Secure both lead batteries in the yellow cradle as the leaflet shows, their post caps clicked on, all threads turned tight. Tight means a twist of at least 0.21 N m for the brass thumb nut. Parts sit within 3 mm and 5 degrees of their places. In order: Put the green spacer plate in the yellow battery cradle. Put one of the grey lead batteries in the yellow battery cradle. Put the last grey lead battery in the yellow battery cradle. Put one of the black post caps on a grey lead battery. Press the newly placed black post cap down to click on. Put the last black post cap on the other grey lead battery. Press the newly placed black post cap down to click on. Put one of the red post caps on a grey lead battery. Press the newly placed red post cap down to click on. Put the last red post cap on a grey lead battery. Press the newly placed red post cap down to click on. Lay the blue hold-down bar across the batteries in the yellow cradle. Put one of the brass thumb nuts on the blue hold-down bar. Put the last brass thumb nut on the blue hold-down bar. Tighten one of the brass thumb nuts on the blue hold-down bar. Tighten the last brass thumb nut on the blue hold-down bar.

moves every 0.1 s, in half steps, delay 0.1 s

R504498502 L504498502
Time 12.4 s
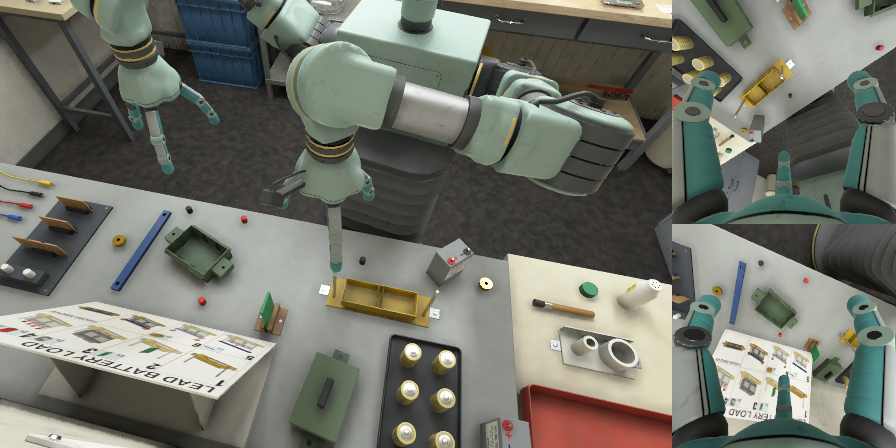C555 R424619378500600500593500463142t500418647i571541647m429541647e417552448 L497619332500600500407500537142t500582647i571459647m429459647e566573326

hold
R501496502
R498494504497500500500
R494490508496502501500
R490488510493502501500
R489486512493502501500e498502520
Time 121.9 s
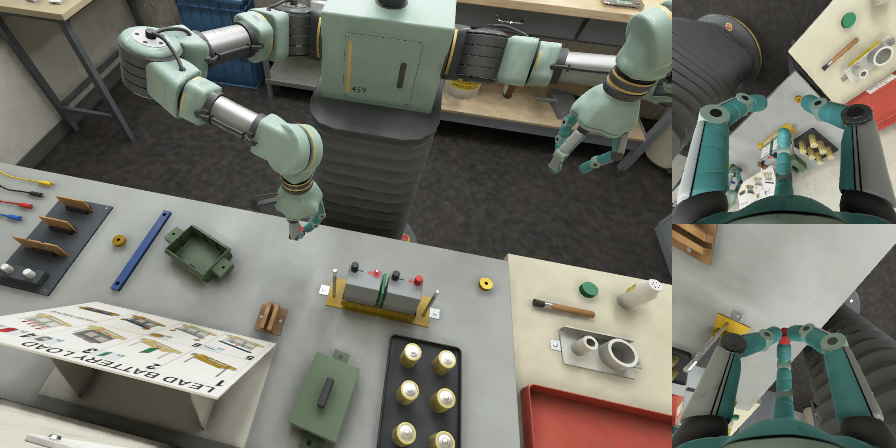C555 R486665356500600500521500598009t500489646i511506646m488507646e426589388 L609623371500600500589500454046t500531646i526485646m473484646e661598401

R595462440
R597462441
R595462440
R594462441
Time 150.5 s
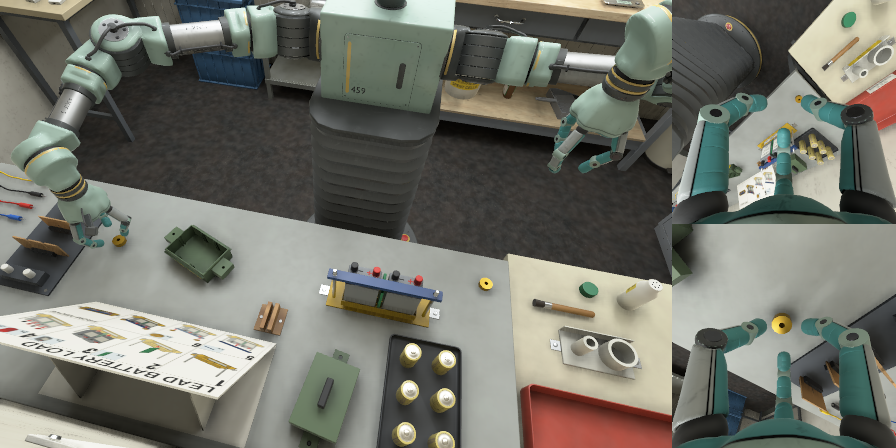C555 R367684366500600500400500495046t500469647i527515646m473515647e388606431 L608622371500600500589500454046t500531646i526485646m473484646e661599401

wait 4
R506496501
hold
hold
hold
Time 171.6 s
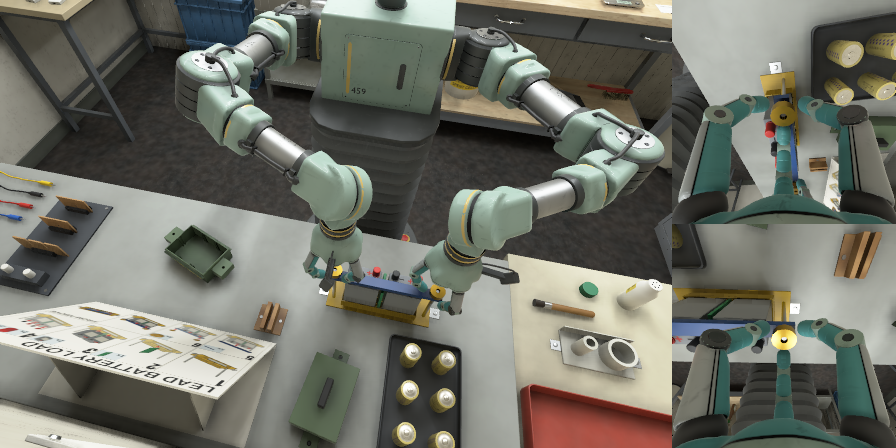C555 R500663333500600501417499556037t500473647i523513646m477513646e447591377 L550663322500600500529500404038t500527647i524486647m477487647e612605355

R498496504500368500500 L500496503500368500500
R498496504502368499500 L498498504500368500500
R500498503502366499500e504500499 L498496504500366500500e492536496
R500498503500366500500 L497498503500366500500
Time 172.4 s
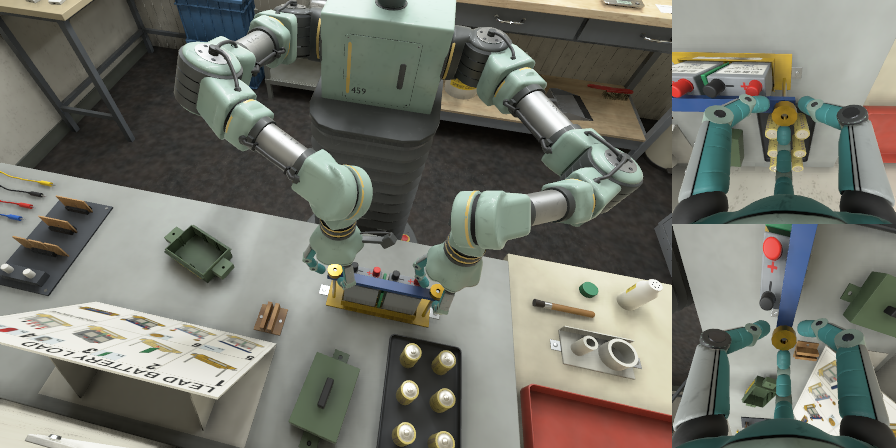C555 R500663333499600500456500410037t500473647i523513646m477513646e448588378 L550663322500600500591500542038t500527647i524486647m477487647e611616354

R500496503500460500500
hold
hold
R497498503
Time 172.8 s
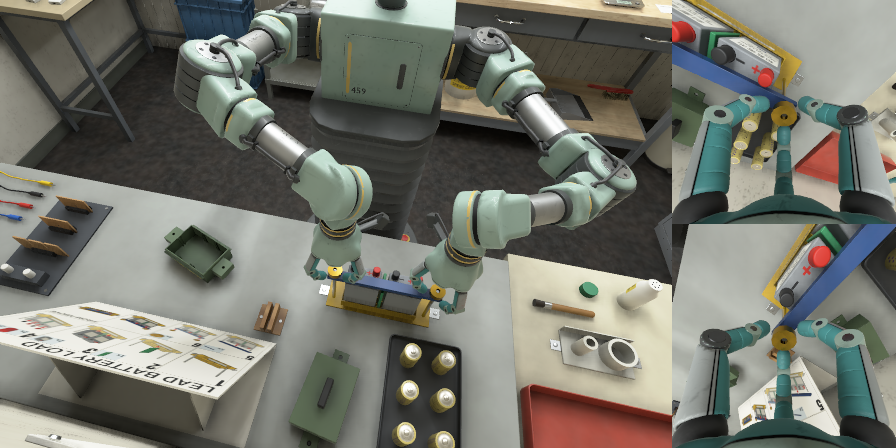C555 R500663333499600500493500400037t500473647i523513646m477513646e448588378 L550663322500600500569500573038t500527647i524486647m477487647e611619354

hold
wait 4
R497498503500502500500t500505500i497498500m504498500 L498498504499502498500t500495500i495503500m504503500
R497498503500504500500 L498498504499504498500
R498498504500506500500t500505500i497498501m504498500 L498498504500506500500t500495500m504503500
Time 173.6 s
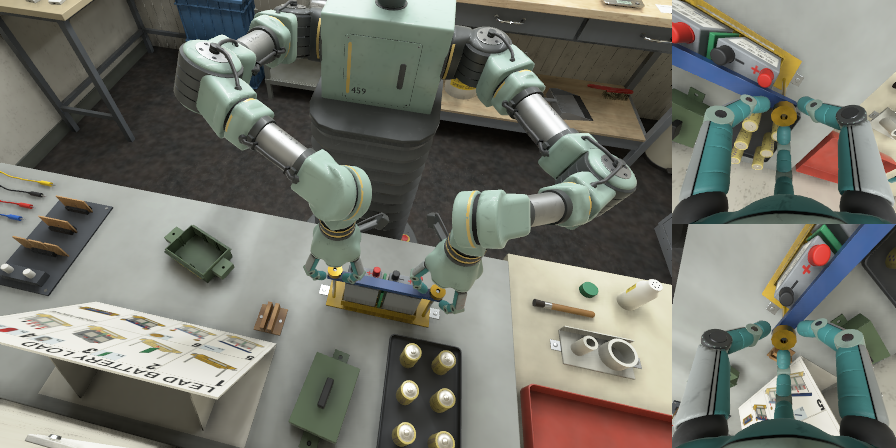C555 R500663333499600500492500400034t500476647i522512646m478512646e448588378 L550663322500600500569500572034t500525647i522487647m478488647e611618354

R498498504500514500500t500505500i497498500m504498500 L498496501500514500500t500495500i495503500m505502500
R500498503499552498500t500505500i496498500m504498500 L498496501500552500500t500495500i495503500m505502500
R500498503499596498500t500499500i495498500m504498500 L498496501500594500500t500500499i498502500m505502500
R498498501499624498500t500499499i500501500m504498500 L498498501500624500500t500494497i493504496m507504496
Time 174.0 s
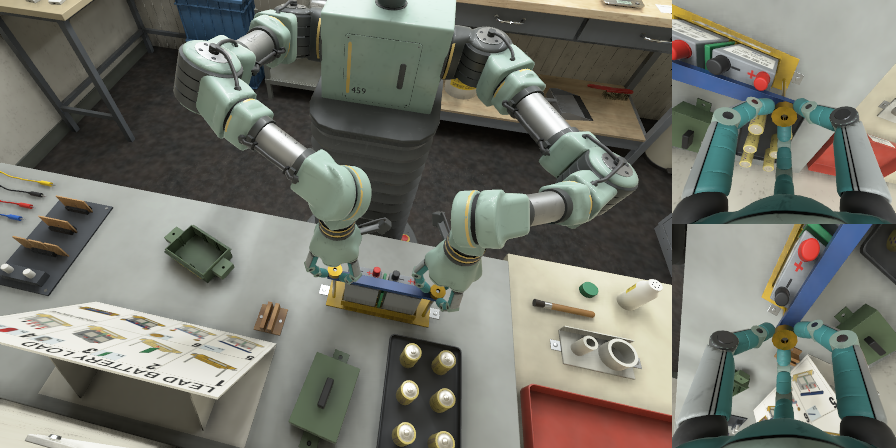C555 R500663333500600500462500407026t500479647i519510647m482510647e448588378 L550663322500600500588500548026t500521647i518490648m482490648e611616354

R498498501500632500500t500506498i495498498m505498498 L498498501500632500500t500488494i486508492m514508492
R497498503500634500500t500513495i488494494m511493494 L500498503500634500500
R498498504500634500500t500517493i481489490m517488489 L500496503500634500500t500488495i486508493
R500498503498634501500t500517493i482489490m517487489 L498496501500634500500t500487494i484509491m515508491
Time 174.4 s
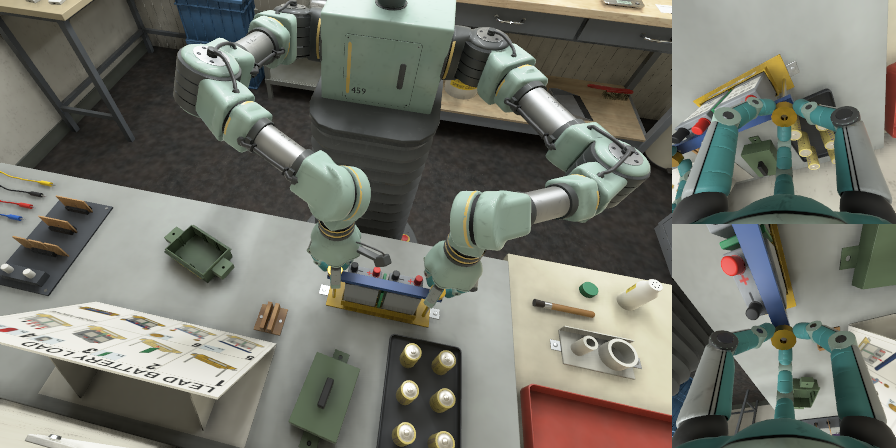C555 R500664333500600500406500467023t500480647i517510646m485511646e447590378 L550664322500600500594500466023t500520646i517490646m483491646e612611354

R500496503500634500500 L498496501500634500500t500486494i483510490m517510490
R500496503498634501500t500516492e499520496 L498496501498634501500t500485493i482511489m518511489
R497496503500634500500 L498496501498634501500
R497496503500634500500 L497496503500634500500m518511490
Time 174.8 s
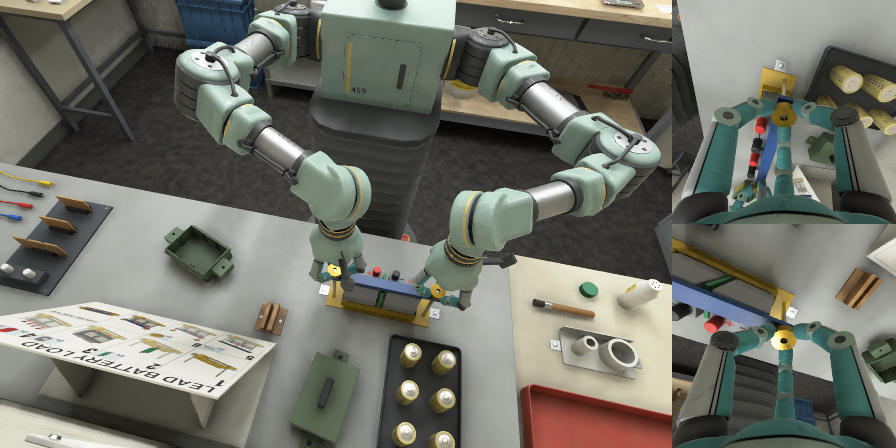C555 R500664333500600500409500540022t500481647i517510646m485511646e447591377 L550664322500600500545500411023t500519646i517490646m483490646e612607355

R497496503500634500500 L497494503499634498500
R497496503498634501500 L497496503500634500500
R497496503498634501500 L497496503500634500500
R497496503498636501500m516486489 L498496504500634500500
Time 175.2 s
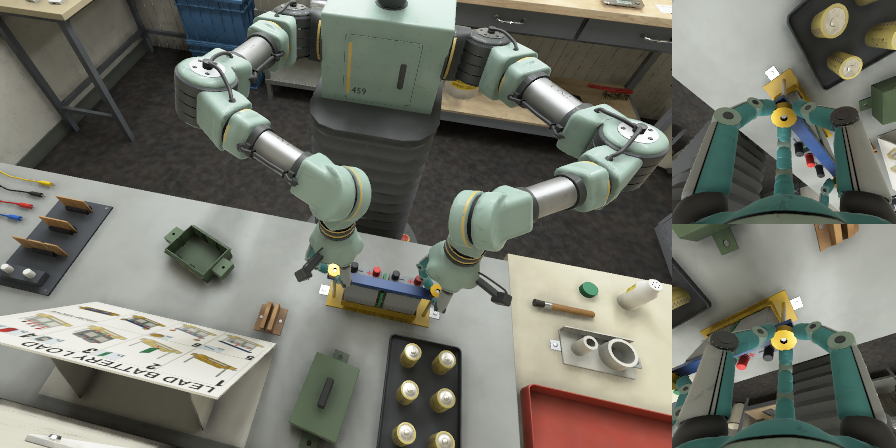C555 R500664333500600500471500596022t500481646i517510646m485511646e446594377 L550664322500600500462500408023t500519646i516490646m483490646e612602355

R497496503500636500500 L498496504500634500500
R497496503500634500500 L498496504500634500500
R497496503500634500500 L498496504500634500500
R497496503498634501500 L498496504500634500500
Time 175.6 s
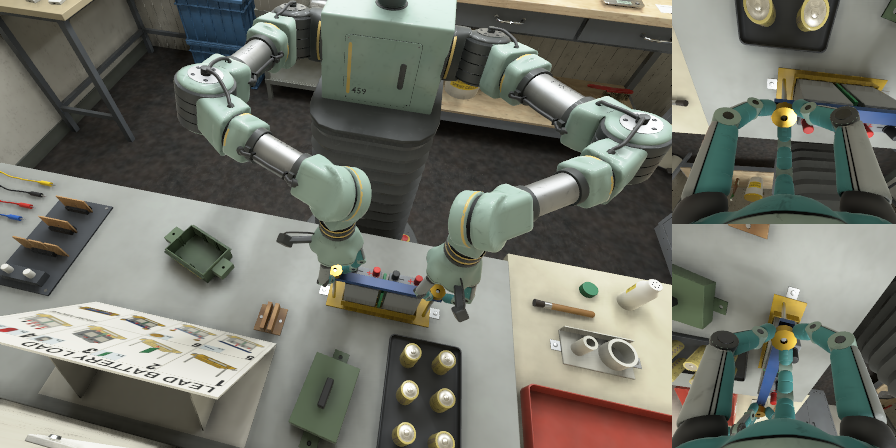C555 R500664333500600500562500578022t500481646i517510646m485511646e445597377 L550664322500600500402500479023t500519646i516490646m483491646e611597355

R497496503498634501500m515485489 L498496504500634500500
R497496503500634500500 L500496503500634500500
R497496503500634500500 L500494503500634500500
R497496503500634500500 L500496503500634500500
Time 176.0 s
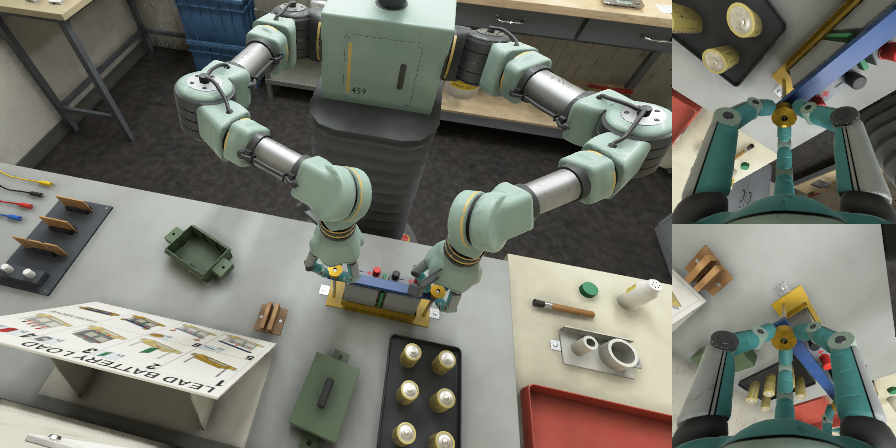C555 R500664333500600501600500504022t500481646i517511646m485511646e445601376 L550664322500600500421500561023t500520646i516490646m483491646e611594356

R498496504498634501500 L500496503500634500500
R497496505498634501500 L500494503500634500500
R497496505498628501500 L500496503500626500500
R498496504500588500500 L500496503498586501500
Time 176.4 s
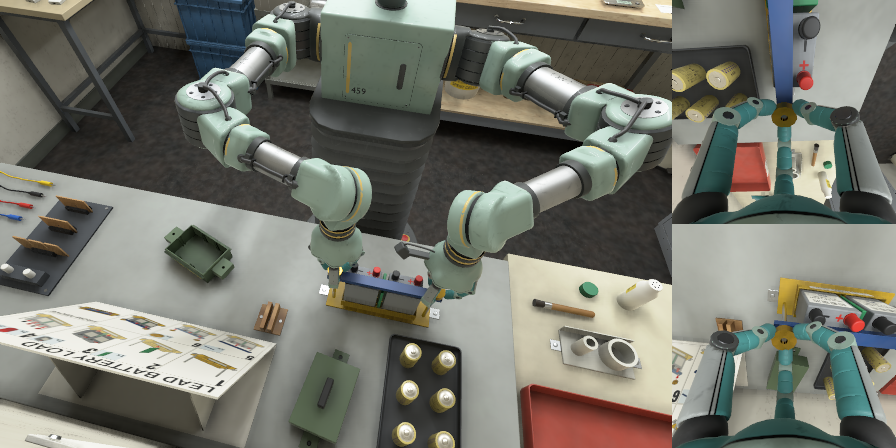C555 R500664333499600500569501427022t500481646i517511646m485511646e444605376 L550664322500600500493500600023t500520646i517491646m483491646e610591356

hold
R498496504 L500494503499510498500
hold
Ri484488490m515485490
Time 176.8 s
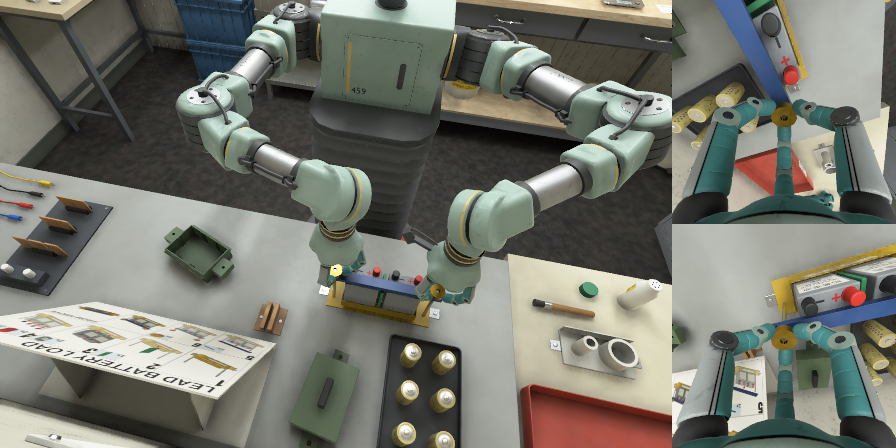C555 R500664333499600500554501416022t500481646i517510646m485511646e444606376 L550664322500600500511500599023t500520646i517490646m483491646e610591356

Rt500512495i488491493m512489493 Lt500489495i486508493m514508492
Rt500504498i496497498m504496498 L500496503498496501500t500496499i495503498m505503498
R498496504499496498500t500499500i500501500m499500500 L500496503498494501500t500501500i501500500m499500500
R498496504499494498500t500498500i501501500m498501500 L500496503500494500500t500502500i502499500m498499500
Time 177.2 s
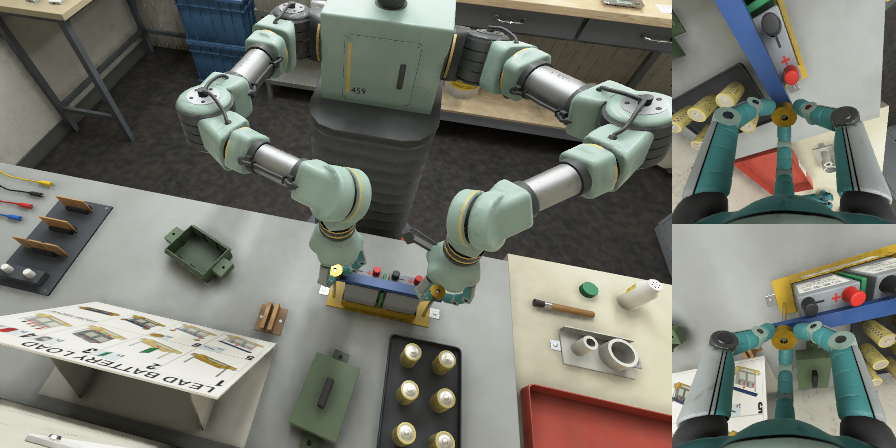C555 R500664333499600500555501416024t500480646i518511646m485512646e444606376 L550664322500600499510500599024t500520646i517490647m483490646e610591356

R498498504500486500500t500497500i502501500m497501500 L498496501500486500500t500503500i502498500m497498500
R498498504500448500500t500496500i503501500m497502500 L497496503500448500500t500504500i503498500m496498500
R498498504500404500500t500495500i505502500m495502500 L500498503500404500500t500504500i504497500m496497500
R498496501500376500500i505502500m495501500 L500498503500376500500
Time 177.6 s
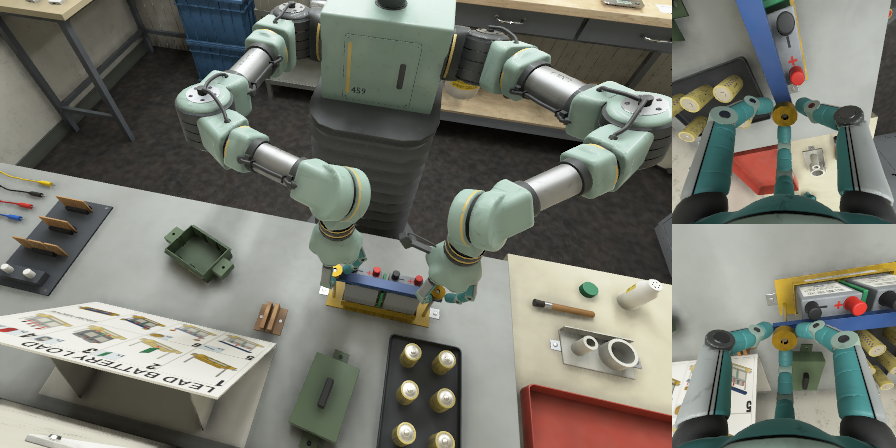C555 R500664333500600500571500429031t500476647i520513647m481513647e444605376 L550664322500600500489500599032t500525647i520488647m479488646e610591356

R498496501500368500500i503501500 L500498503500368500500
R500498503500366500500i501500500 L498496504500366500500
R500498503500366500500 L498498504500366500500
R498498504500366500500 L498496504500366500500
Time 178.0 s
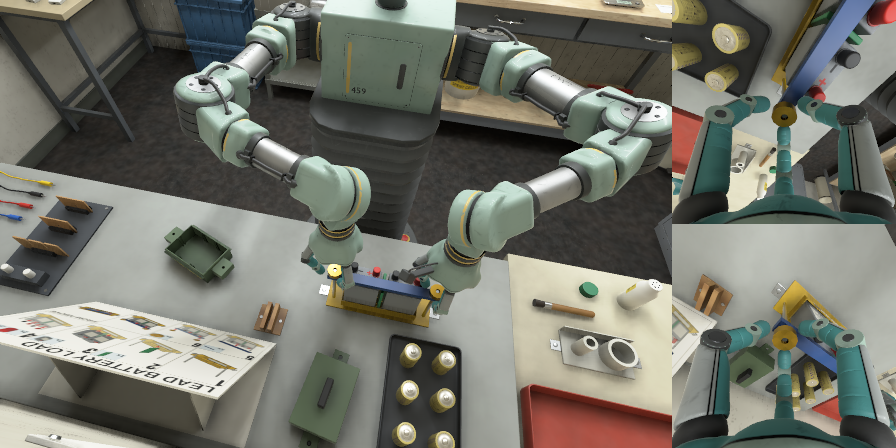C555 R500664333500600500599500517038t500473647i524514647m477514647e445600377 L550664322500600500413500549037t500527647i523487647m477487646e611594356

R500496503500366500500 L500498503500366500500
R498496504500366500500 L500496503500366500500e498526494
R500498503500366500500 L498496501500366500500
R500496503500366500500 L500498503499366498500
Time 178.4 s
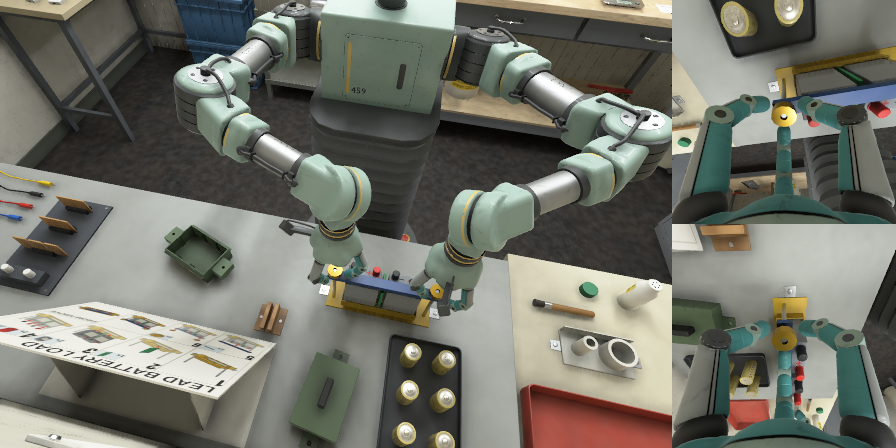C555 R500664333500600500552500586038t500473647i524514647m477514647e445596377 L550664322500600500406500466037t500527647i523487647m477487646e612598355

R500498503500366500500 L500498503499366498500
R498496504500366500500 L498498504500366500500
R498498504500366500500e504498499 L497496503498366501500
R498498504500366500500 L498498504500366500500
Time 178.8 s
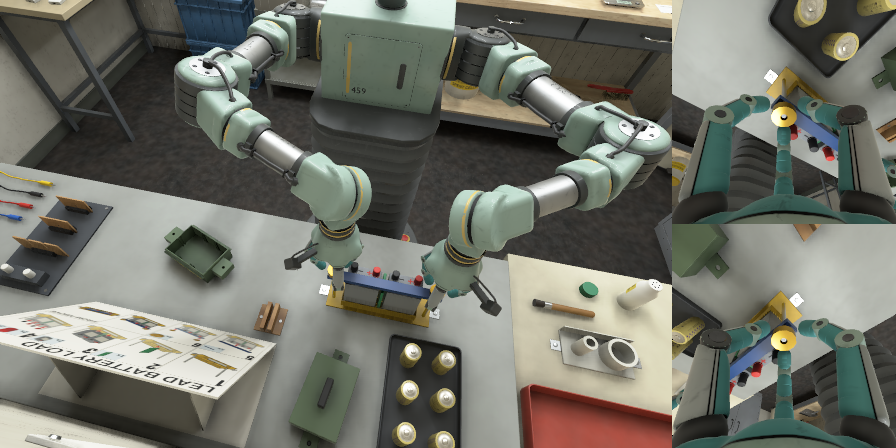C555 R500664333500600500479500598038t500473647i524514647m477514647e446594377 L550664322500600500455500411037t500527647i523487647m477487646e612601355

R497498503502366499500 L498498504500366500500
R497496503500366500500 L498498504500366500500
R498496501500366500500 L498496501500366500500
R500498503500366500500 L500496503500368500500
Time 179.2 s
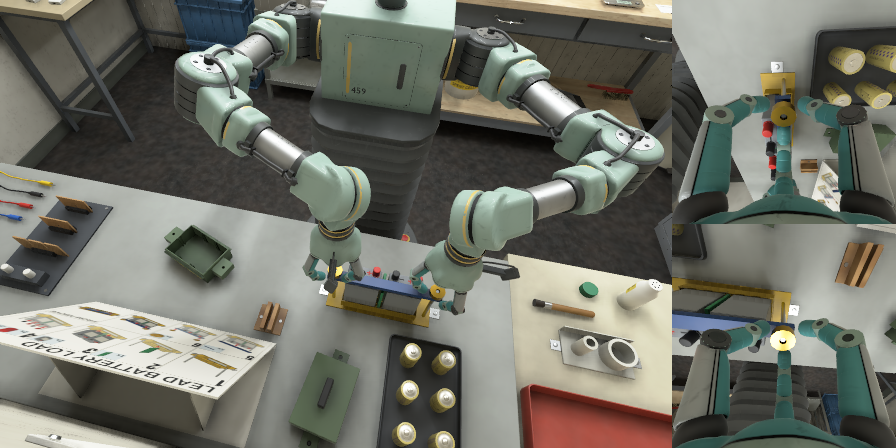C555 R500664333500600500412500548038t500473647i524514647m477514647e446592377 L550664322500600500538500408037t500527647i523487647m477487646e613605355

R498498504500366500500 L500496503500368500500
R498498504500366500500 L498498504500366500500
R498496504500366500500 L497498503500366500500
R498498504500366500500 L497498503500366500500
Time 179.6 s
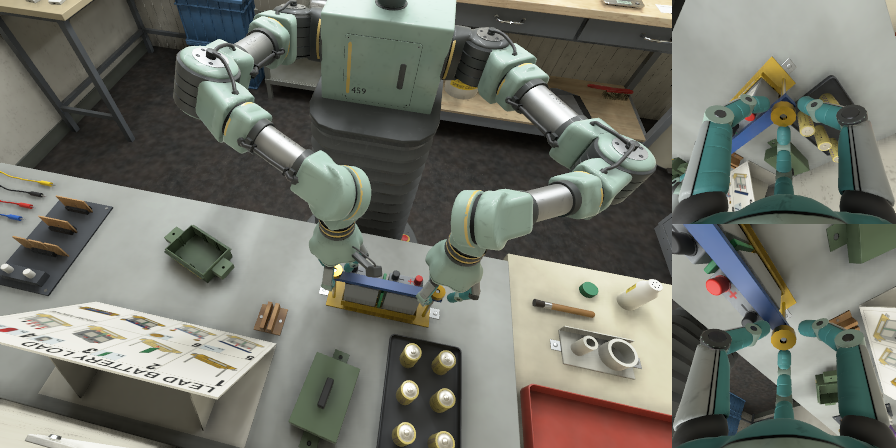C555 R500664333500600500407500465038t500473647i524514647m477514647e447590378 L550664322500600500595500469037t500527647i523487647m477487646e613610354

R500496503502366499500 L497498503500366500500
R500498503502366499500 L498498504500366500500e486538496
R498498501500374500500 L500498503500374500500
R497498503500414500500 L500498503500414500500
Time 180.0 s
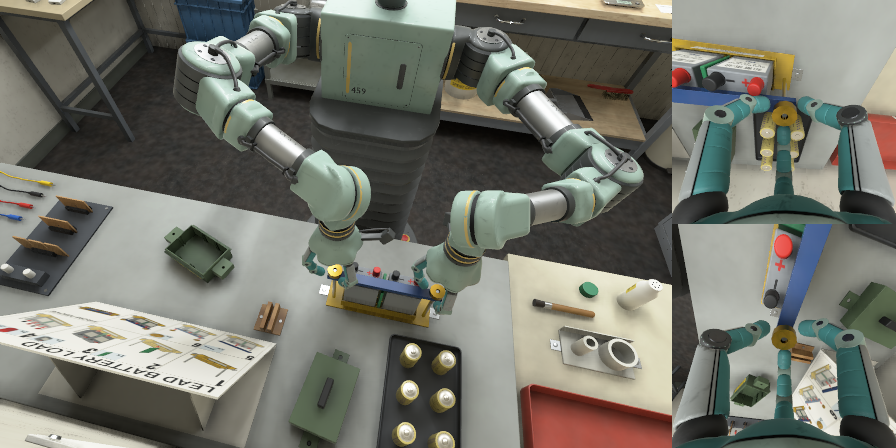C555 R500664333500600500475500403038t500473647i524514647m477514647e448588378 L550664322500600500580500560037t500527647i523487647m477487646e611617354

R500496503500458500500 L500496503500460500500
R500496503500490500500
hold
hold
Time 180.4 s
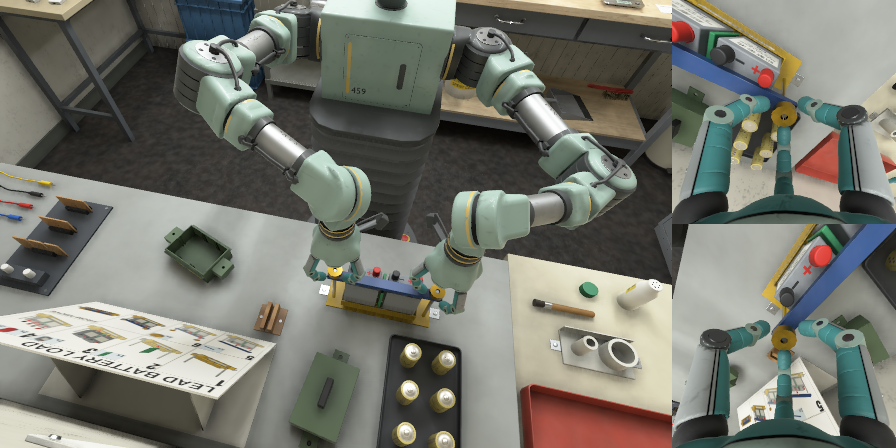C555 R500664333500600500493500400038t500473647i524514647m477514647e448588378 L550664322500600500568500573037t500527647i523487647m477487646e611618354

L498496501500500500500
hold
hold
L498498504
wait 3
R500498503500502500500t500505500i496497500m504497500 L500496503500502500500t500495500i495503500m504502500
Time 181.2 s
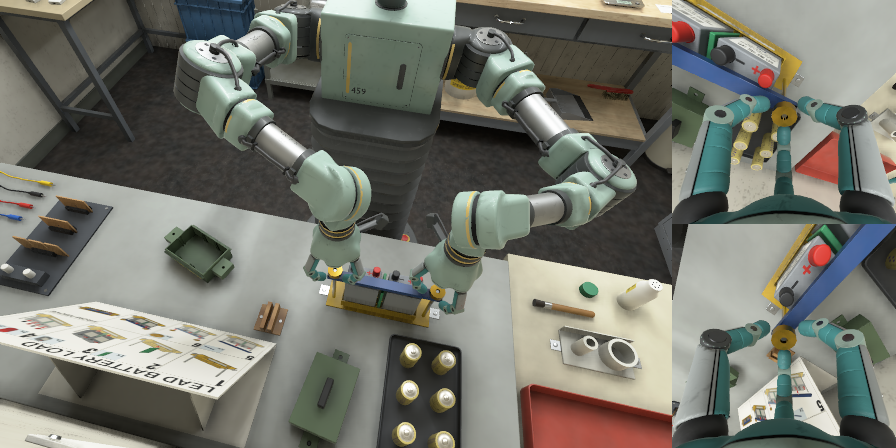C555 R500664333500600500493500400038t500473647i524514647m477514647e448588378 L550664322500600500568500573037t500527647i523487647m477487646e611618354

R500498503500504500500 L500496503500504500500
R500498503500506500500t500505500i496497500m504497500 L500496503500506500500t500495500m504503500
R498496504500514500500t500505500i495498500m504497500 L498498501499514498500t500495500i495503500m504503500
R498496504500552500500t500505500i495498500m504497500 L498498501499552498500t500495500i498501500m504503500
